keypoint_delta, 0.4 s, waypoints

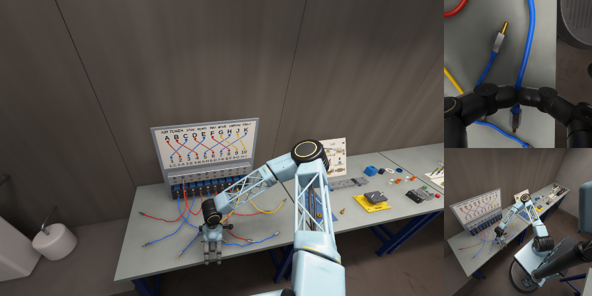R -47 952 466, -1 100 1, 3 1 -100, 0, tips 0 -11 157, 30 94 176, 0 7 159, -30 94 176. Base. Head -9 36. Camera 1002, 0 58 81, 100 0 0

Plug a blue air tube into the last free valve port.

R545441559498500488488498489t500515490m500475483r500501500 B500500500 E499500
